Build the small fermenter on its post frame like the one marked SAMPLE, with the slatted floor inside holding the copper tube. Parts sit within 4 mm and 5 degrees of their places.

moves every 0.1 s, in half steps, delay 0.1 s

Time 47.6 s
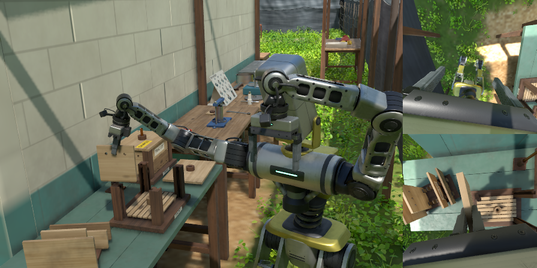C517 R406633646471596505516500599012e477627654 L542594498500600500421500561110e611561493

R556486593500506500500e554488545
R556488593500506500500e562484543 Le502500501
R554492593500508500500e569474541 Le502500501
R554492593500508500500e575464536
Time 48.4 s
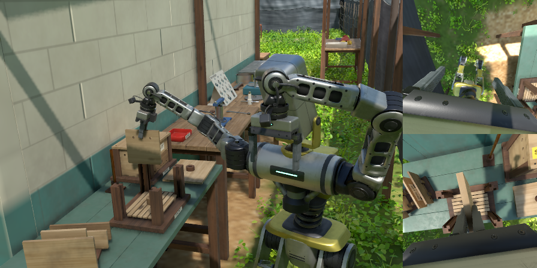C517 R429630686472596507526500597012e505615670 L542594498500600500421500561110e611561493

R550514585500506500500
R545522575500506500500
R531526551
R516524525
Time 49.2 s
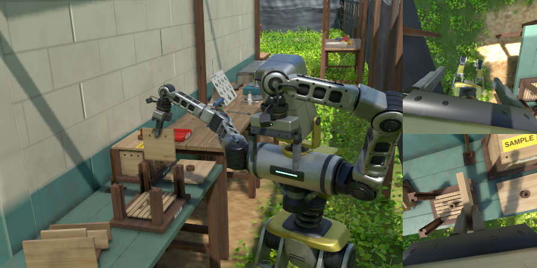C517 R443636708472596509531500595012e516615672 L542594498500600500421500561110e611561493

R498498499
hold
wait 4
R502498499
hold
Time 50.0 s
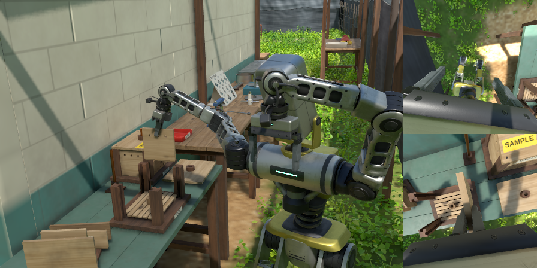C517 R442636708472596509531500595012e515615672 L542594498500600500421500561110e611561493

hold
hold
R501512498501502498500
R501522498
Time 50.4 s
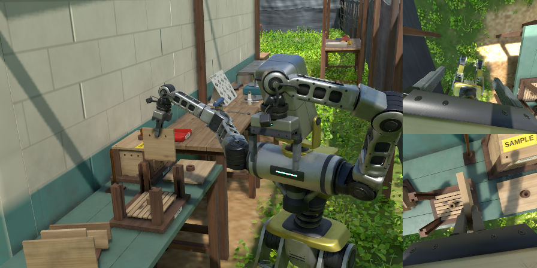C517 R443637708472596509531500595012e516615672 L542594498500600500421500561110e611561493

R501526498
R501524498
R500522500
R502518501
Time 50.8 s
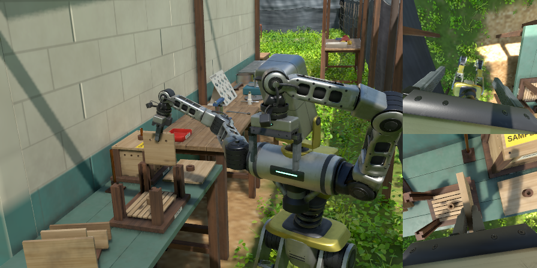C517 R443642707473596509532500595012e517618673 L542594498500600500421500561110e611561493

R502510501
hold
hold
hold
R501512498
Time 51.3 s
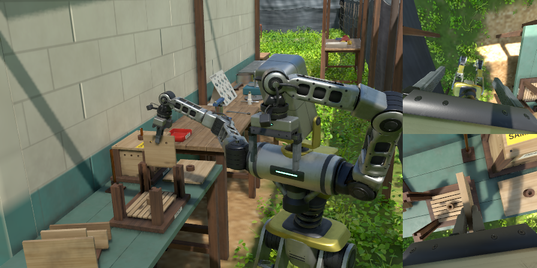C517 R443645708473596509532500595012e518619673 L542594498500600500421500561110e611561493

R501530498
R500550500
R500566500e510542501 Le498500499
R500574500
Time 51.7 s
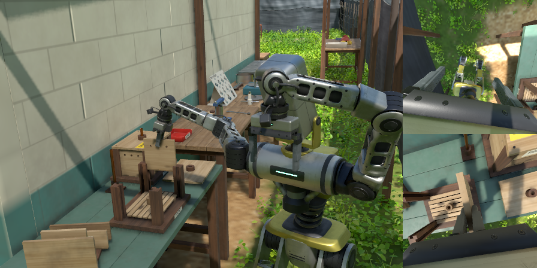C517 R443651708473596510532500595012e519623673 L542594498500600500421500561110e611561493

R501574498
R502572499
R501572498
R500566500500500500500e506536495
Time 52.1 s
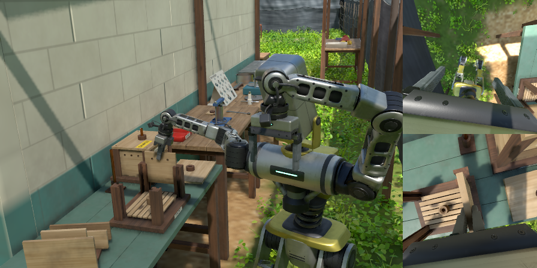C517 R443668708473596510532499595012e522632673 L542594498500600500421500561110e611561493

R501556498
R501536498
R501520498
R500508500
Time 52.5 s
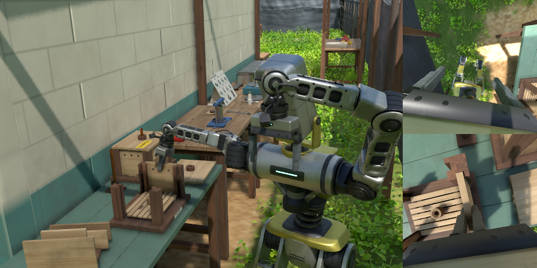C517 R443680708472596510532499595012e523638673 L542594498500600500421500561110e611561492

hold
hold
R501500498500500500526
hold
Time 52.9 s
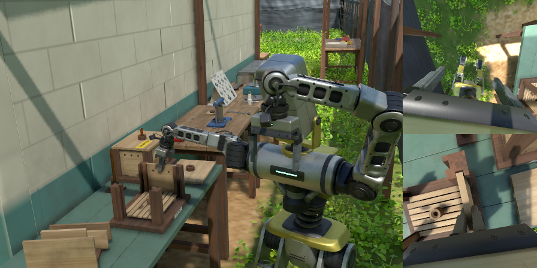C517 R443681708473596510532499595012e523638672 L543594498500600500421500561110e611561492

R500500500
hold
hold
hold
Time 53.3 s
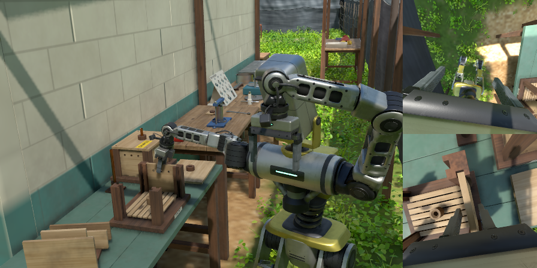C517 R443681707472596510532499595038e523638672 L543594498500600500421500561110e611561492

R500486500
R498470499
R496444491500498500500
R490426478499496502500e495474503
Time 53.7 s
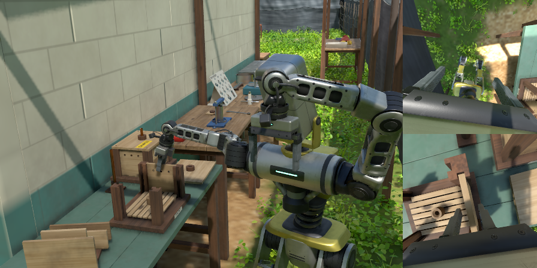C517 R443678707473596510532499595038e523637673 L542594498500600500421500561110e611561492

R475432451499496502500e485478502
R459448426501494502500e479484500
R450466413501494502500e473490498
R450476408499494502500e472494496
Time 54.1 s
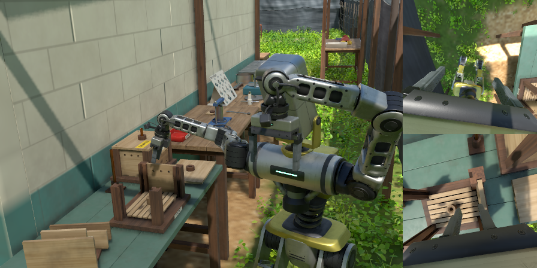C517 R437664697471595509528500596038e520632673 L543594498500600500421500561110e611561493

R450484406499494504500e462496495
R451488404501492504500e462498493
R451492404501492502500e453494490
R448496406499494502500e450494487
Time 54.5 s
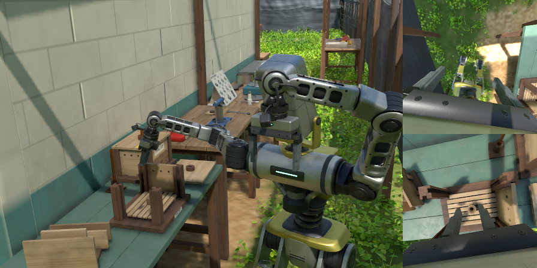C517 R426660676468594508523500597038e512631672 L542594498500600500421500561110e611561493

R448498406499494504500e446496484
R449500404499492504500e447492482
R449502404499494504500e440494476
R449502404501494502500e438496471
